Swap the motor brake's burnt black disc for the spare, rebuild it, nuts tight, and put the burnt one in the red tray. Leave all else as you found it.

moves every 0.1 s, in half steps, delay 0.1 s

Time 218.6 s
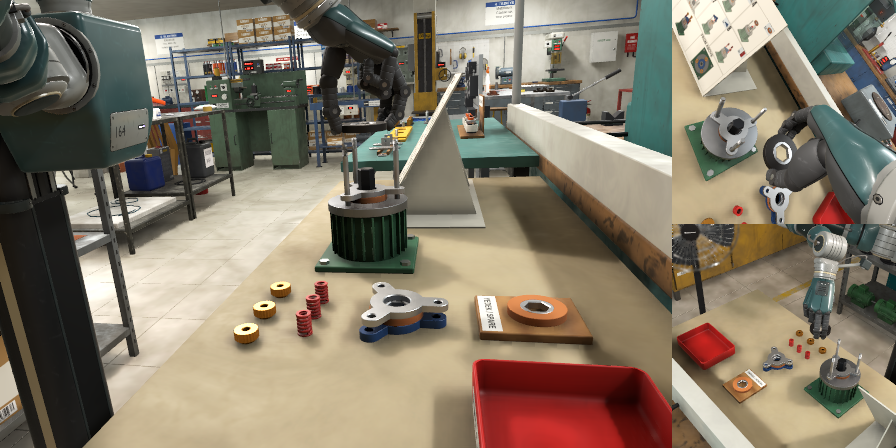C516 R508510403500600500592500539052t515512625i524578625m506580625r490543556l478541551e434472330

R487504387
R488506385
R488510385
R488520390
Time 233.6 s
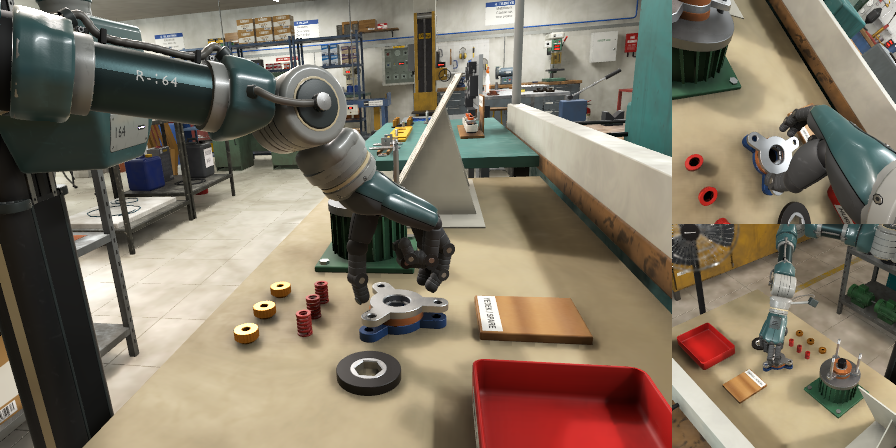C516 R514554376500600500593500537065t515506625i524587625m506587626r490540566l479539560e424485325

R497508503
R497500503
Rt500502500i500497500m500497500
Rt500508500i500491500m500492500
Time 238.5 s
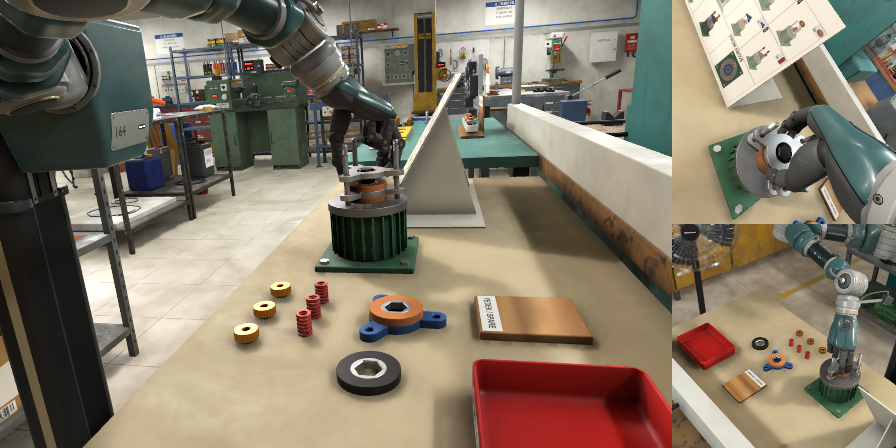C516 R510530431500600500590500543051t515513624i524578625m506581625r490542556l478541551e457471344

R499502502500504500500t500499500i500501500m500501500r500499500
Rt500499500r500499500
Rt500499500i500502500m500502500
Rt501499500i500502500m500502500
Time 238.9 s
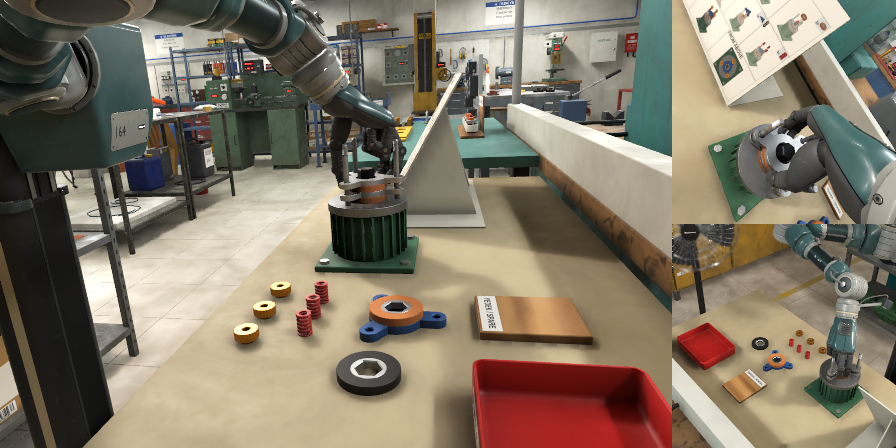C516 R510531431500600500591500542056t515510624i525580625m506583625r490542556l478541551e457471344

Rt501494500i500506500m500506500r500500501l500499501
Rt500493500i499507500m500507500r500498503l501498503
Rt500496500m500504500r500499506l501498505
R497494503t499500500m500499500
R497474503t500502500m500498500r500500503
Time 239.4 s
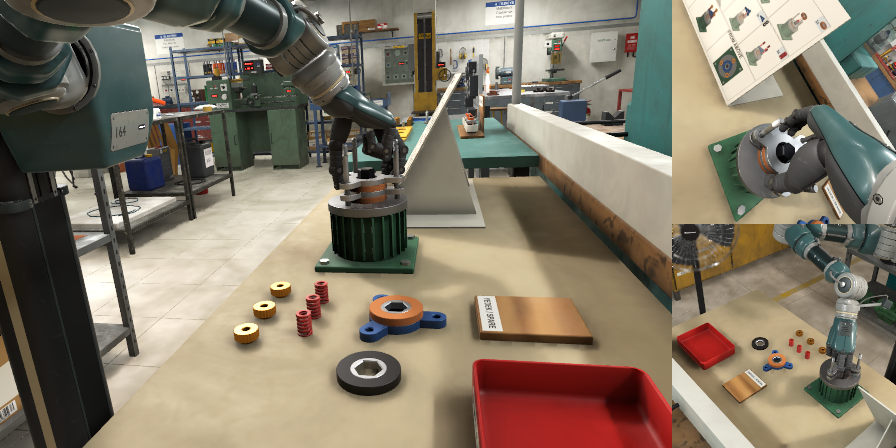C516 R510532431500600500591500542068t515504624i524587625m506589625r490540559l479539554e457471344

R499450502r500500503l500500502
R499436502
R499432502r500500502l500500502
R499432504r500500502l500500502
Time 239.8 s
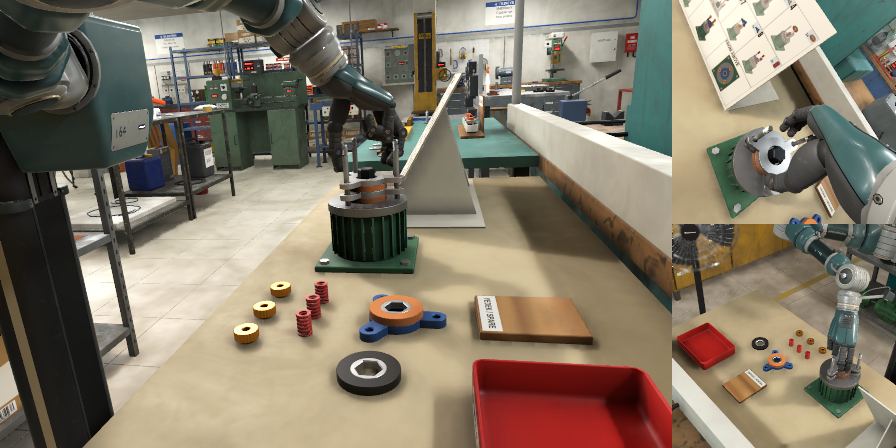C516 R509522431500600500591500542066t515506624i524587625m506587625r490540564l479539558e456467344

R500436500e487470500
R500448481
R500464458
R503482427
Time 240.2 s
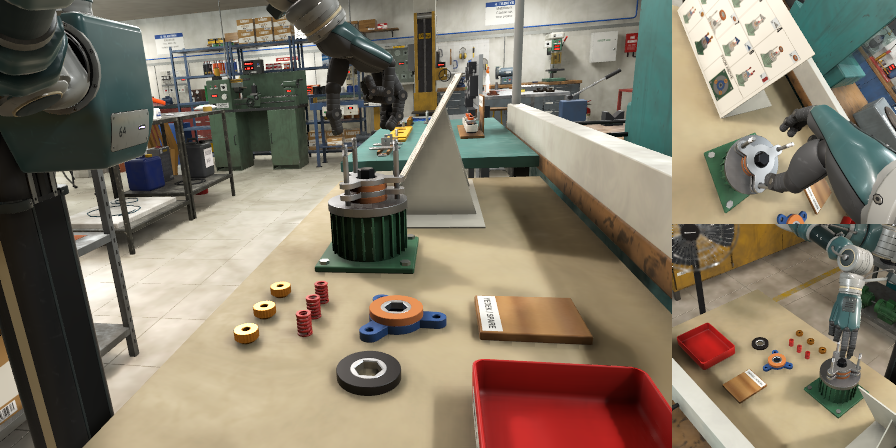C516 R510510428500600500591500542066t515506624i524587625m506587625r490540566l478539559e451463341

R506496406
R505504396
R506506394500502500500e432530459
R506508394e430528463
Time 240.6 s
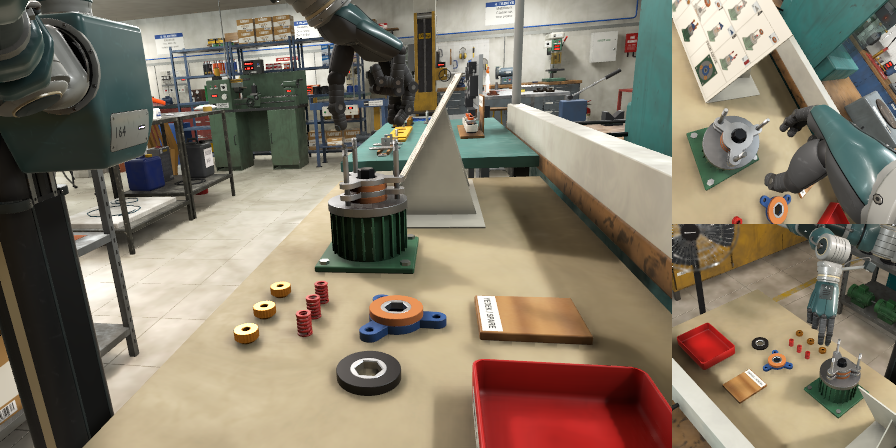C516 R511509408500600500591500542066t515506624i524587625m506587625r490540566l478539559e438470331

R505514396
R504534404498502499500
R504552412
R503574431
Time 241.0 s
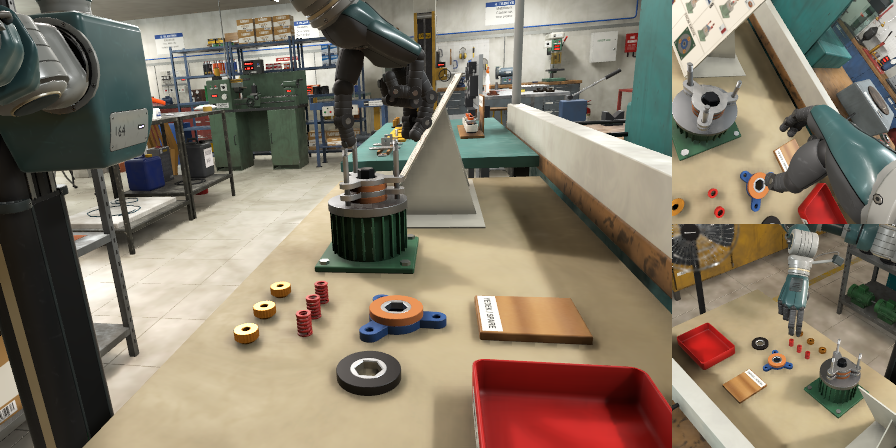C516 R513514387500600500592500540066t515506624i524587625m506587625r490540566l478539559e426476326

R502588448499502502500
R499600466
R497602478
R497596490e496514499
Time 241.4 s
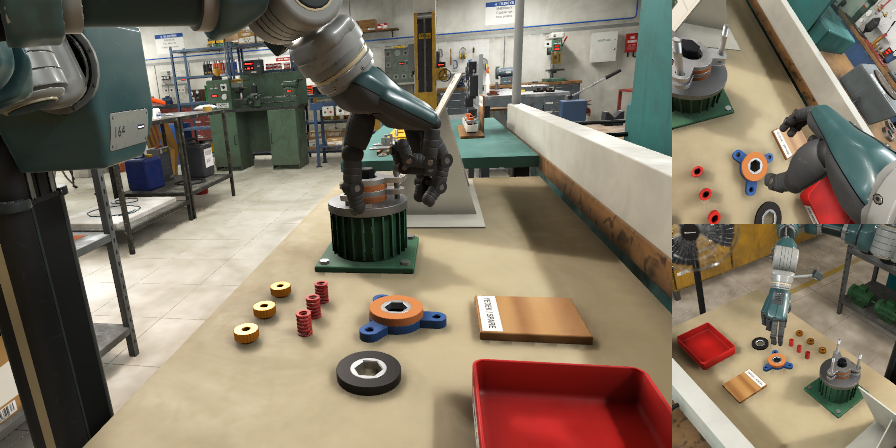C516 R514533377499600501592501539066t515506624i524587625m506587625r490540566l478539559e422483324

R497580497499502497500
R497550501
R497522503
hold
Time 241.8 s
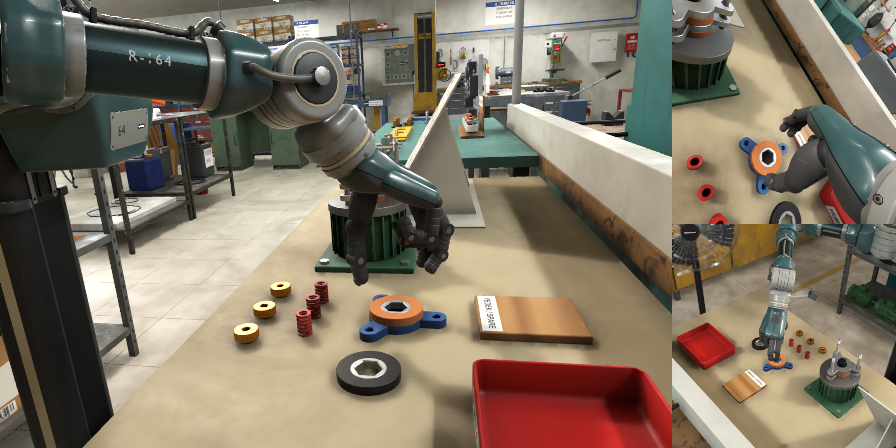C516 R514547376500600500592500539066t515506624i524587625m506587625r490540566l478539559e423484324

hold
hold
hold
R497524501
R495546502
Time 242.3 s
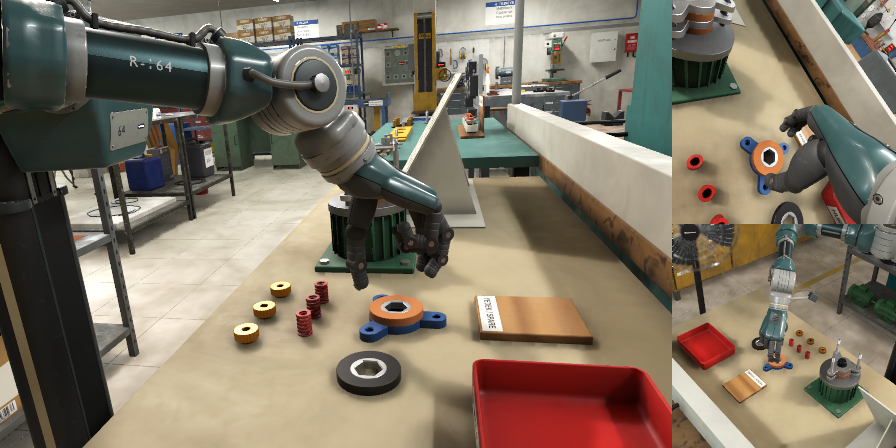C516 R514549376500600500592500539066t515506624i524587625m506587625r490540566l478539559e423484324

R495552502
R497540503
R497522503
hold
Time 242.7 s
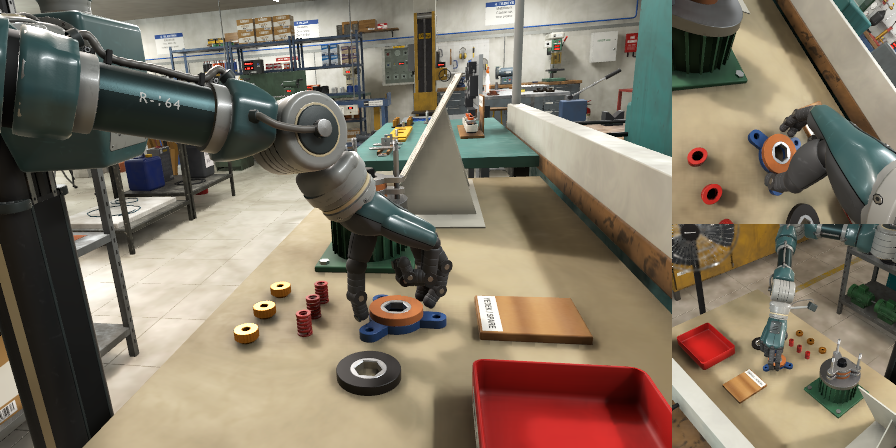C516 R514557376500600500592500539066t515506624i524587625m506587625r490540566l478539559e424486325

hold
Rt500502500i500497500m500497500
R499500502t500508500i500491500m500492500
Rt500512500i500488500m500489500
Rt500503500i500499500m500499500
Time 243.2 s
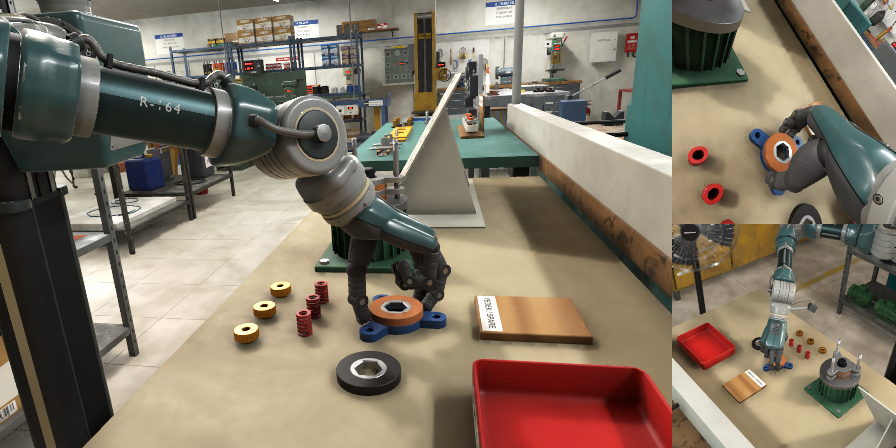C516 R514558376500600500592500539054t515511625i524580625m506581626r490540566l478539559e424486325

Rt500509499i499499500m500497499r500500498l501500499
Rt501519498i499494499m500493498r500500497l501500497
Rt501522497i499490499m500489498
Rr500500497l501500497
Rt501523496i499487499m500486497r500500497
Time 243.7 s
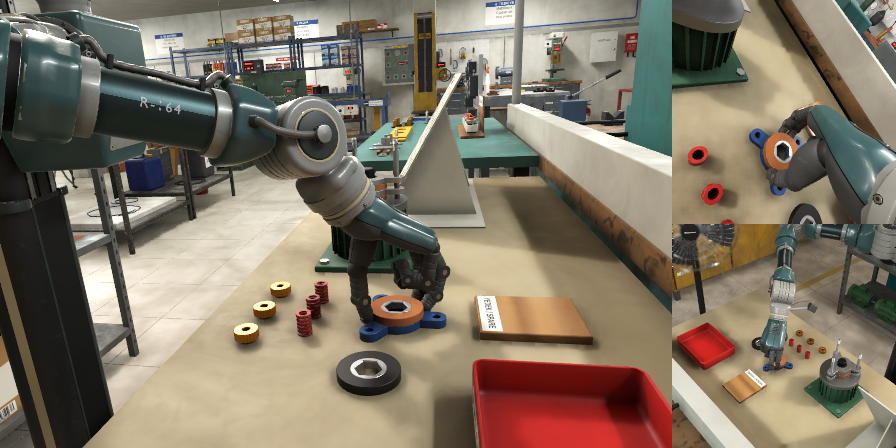C516 R514558376500600500592500538052t515513624i523580625m506582625r491540562l479539556e424486325

Rl500500498
Rr499500497l500500498
R499492502
R499462502r500501497l500501498
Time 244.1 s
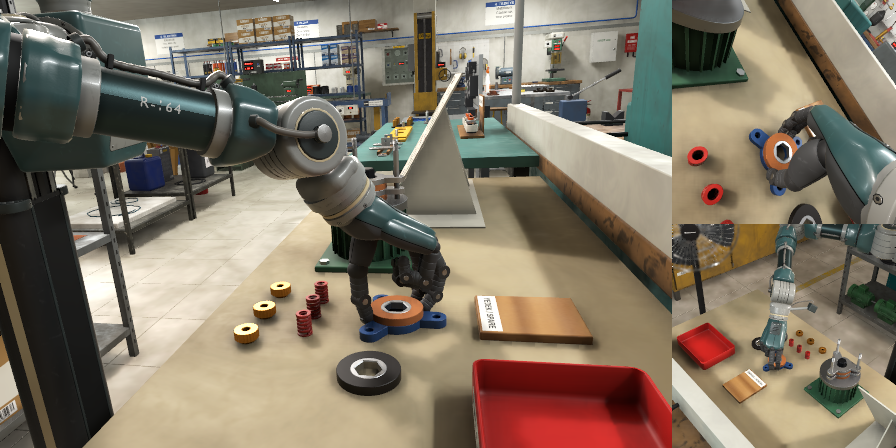C516 R514558376500600500592500538052t515513625i524579626m506581625r490540559l479539554e424486325

R499428504
R499400504
R499388504r499501499l500501499
R500384506e494476500
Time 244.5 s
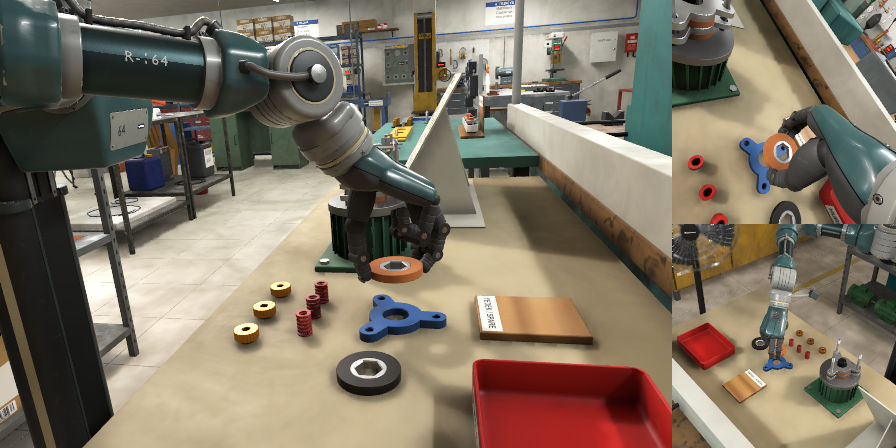C516 R514539376501600500592499538052t515513625i524579626m506581625r490541557l479540552e421483324

R498386516e503468503
R498396542r500501499l500501499e519468507
R497412569
R495436592
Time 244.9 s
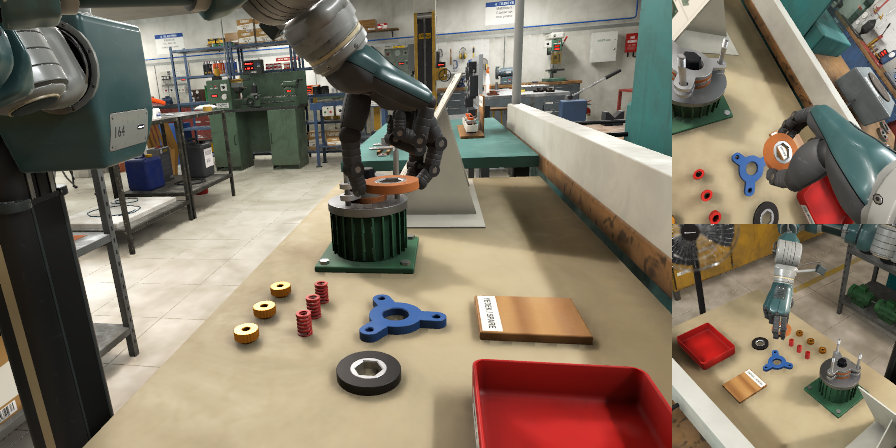C516 R513518383500600500592500539052t515513625i524579626m506581625r490542556l478542551e425477325

R494458606
R492476614
R492486618e568464535
R492492618e572462542
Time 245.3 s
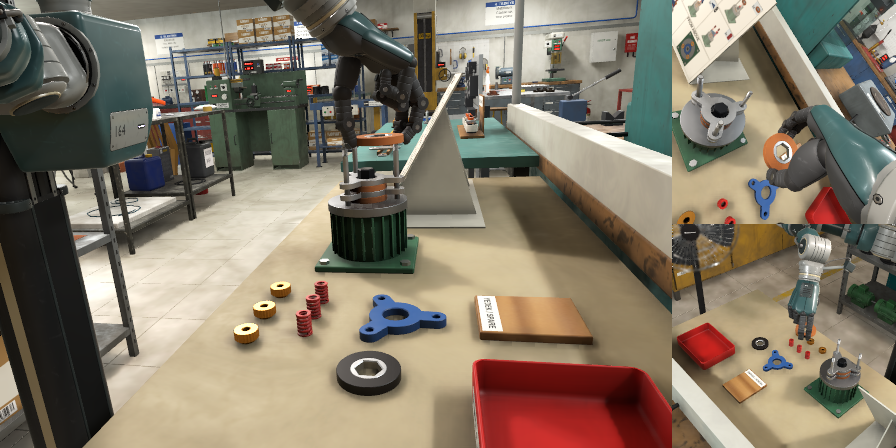C516 R512512406500600500592500539052t515513625i524579626m506581625r490542556l478542551e438470332

R493496616e574464549
R490500607e567472549
R491500590e558480546
R494498557e536488530
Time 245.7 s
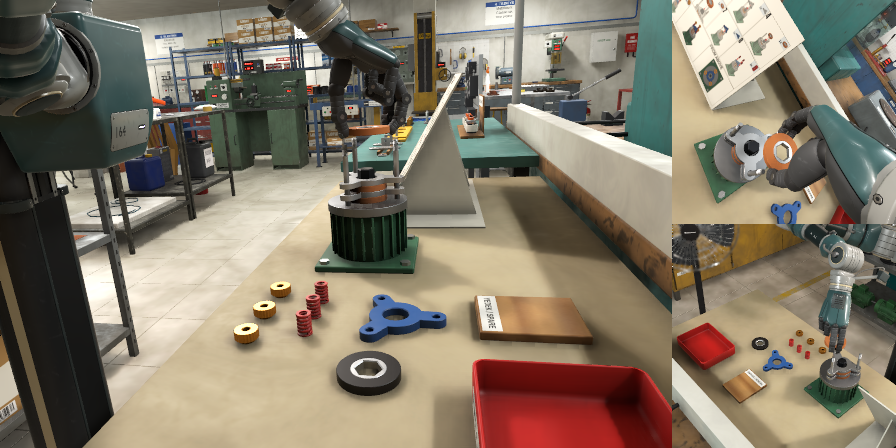C516 R510512427500600500592500539052t515513625i524579626m506581625r490542556l478542551e453464342

R497498527e514494514
hold
hold
hold
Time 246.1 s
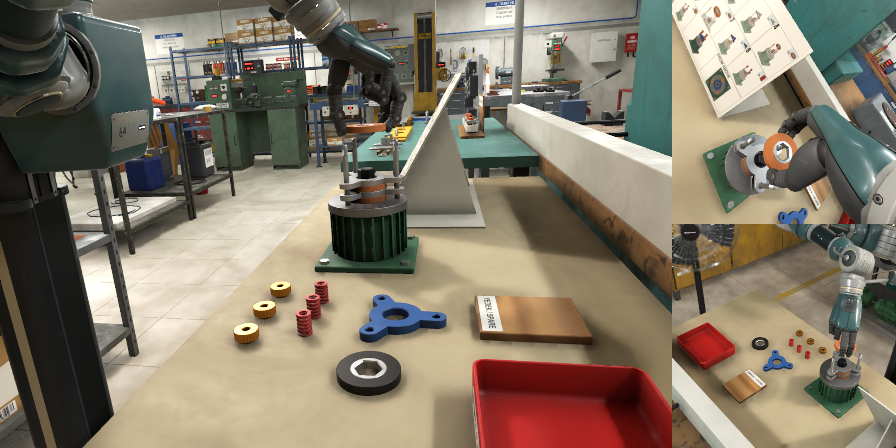C516 R510512430500600500592500539052t515513625i524579626m506581625r490542556l478542551e455463344

hold
R497504503
R497510503
R497524503
R497536501
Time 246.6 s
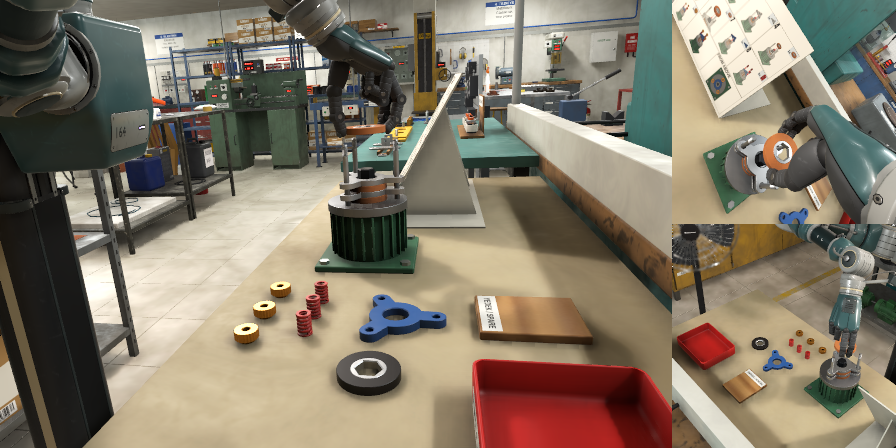C516 R510513430500600500592500539052t515513625i524579626m506581625r490542556l478542551e455464344

R497544501
R497544503
R497544503
R497542503
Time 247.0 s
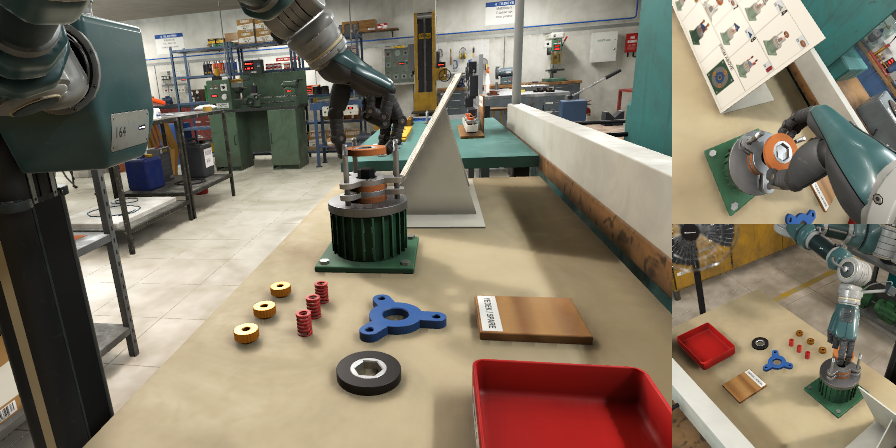C516 R510522430500600500592500539052t515513625i524579626m506581625r490542556l478542551e456468344

R499534502e503510499
R499526502t500518497i500491499m500490498
R499512502500502500500t500506500i500497500m500497500
R497510501500504500500t500501500i500501500m500501501
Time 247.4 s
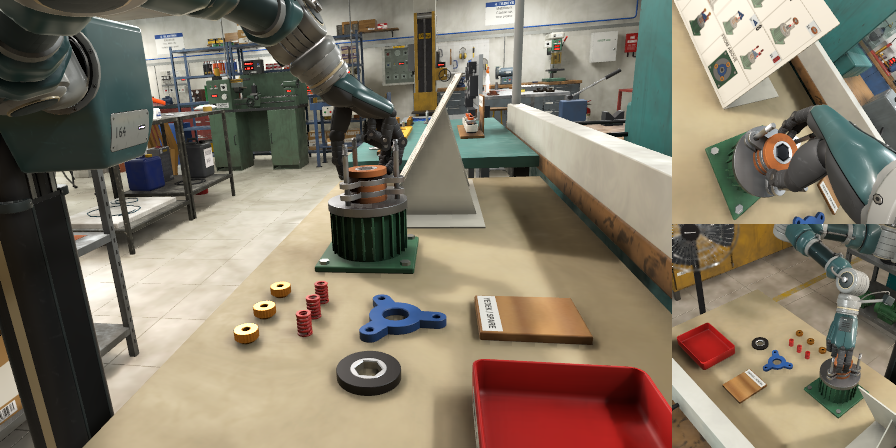C516 R510528430501600500592499539052t515512624i524578626m506580624r490542556l478542551e457470344

Rt501500500i499502500m500502501
Rt501500500i500503500m500503501
R497508501499500504500t500499500i500503500m500504501
Rt500496500i500507500m500508501r500499501l500499501
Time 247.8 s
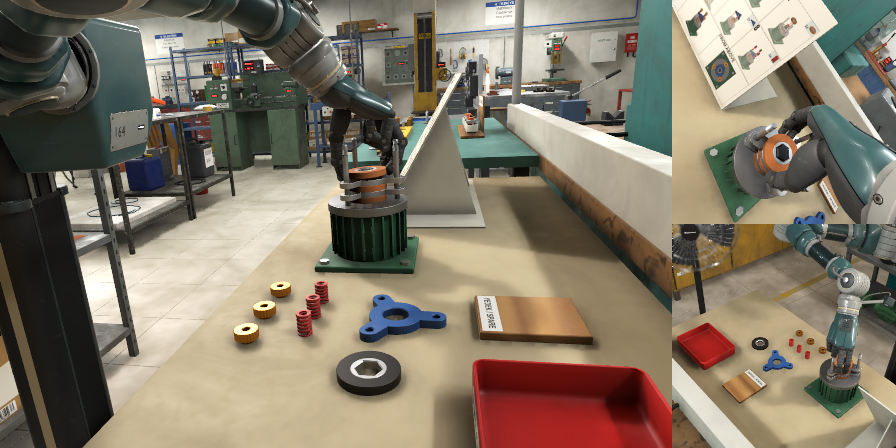C516 R510528430502600500593498537056t516509625i524581626m506581624r490542556l478542551e457470344

Rm500510502r500497503
Rm500511502r500499506l501498505
Rt499500500i500501500m500503501r500499505l501499503
Rm500498500l501499506
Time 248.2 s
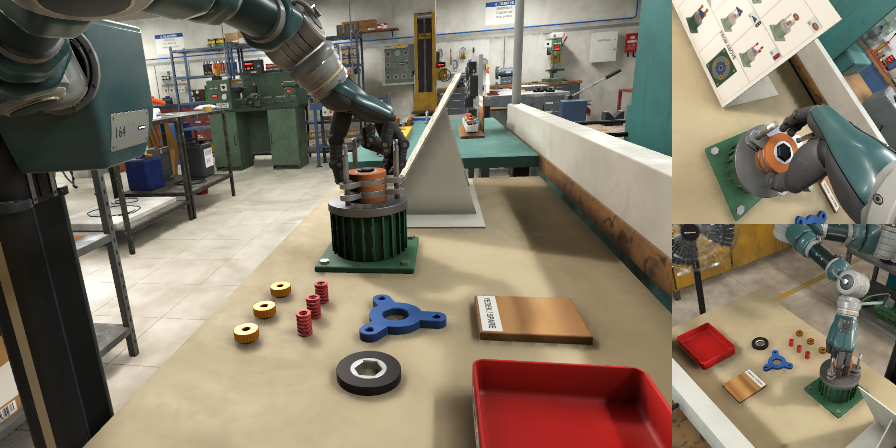C516 R510530430500600500593500537068t516506625i524587626m506591626r490540560l478540554e457470344

R495496502r500500502
R495496502r500500502l500499504
Rm500499500r500500502l500500502
Rr500500502
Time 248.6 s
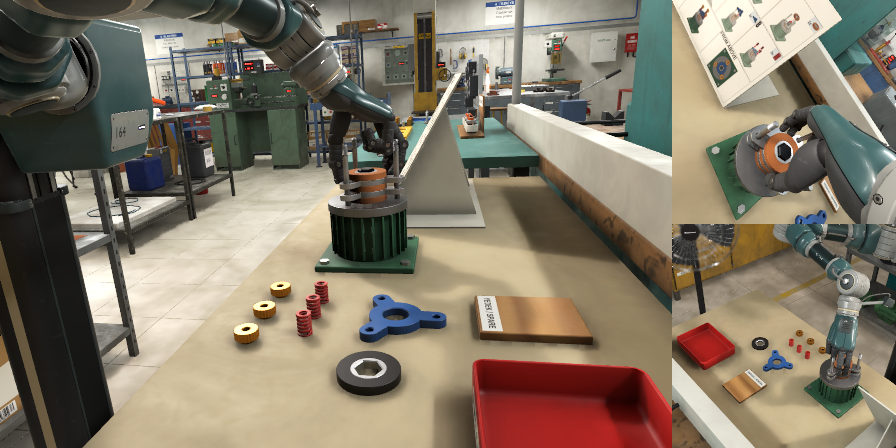C516 R510529430500600500593500537066t515506625i524587626m506588626r490540564l479539559e457470344

Rr500500502
hold
R497486501
R497464501
R499446502
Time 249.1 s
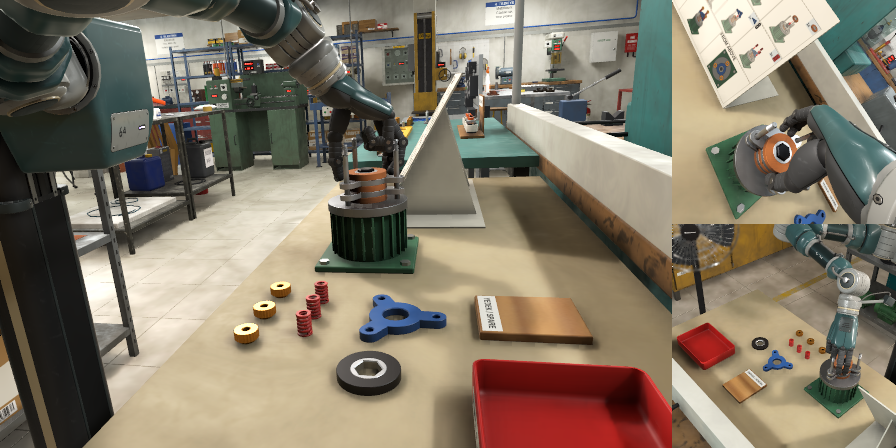C516 R509526430500600500593500537066t515506625i524587626m506588626r490540566l479539560e457469344

R499442504
R499440504
R499442504
R500446489e483478494
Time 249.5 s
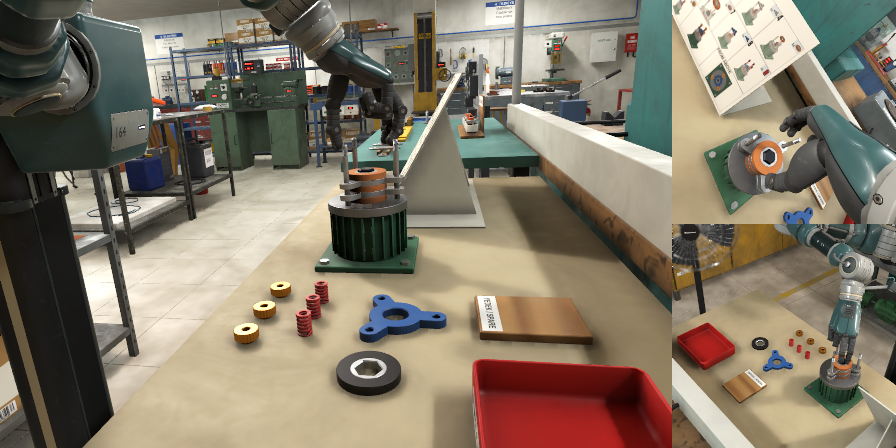C516 R510514430500600500593500537066t515506625i524587626m506588626r490540566l479539560e455464344

R501458468e469490479
R502474439e454508462
R505492415e439524451
R504502398
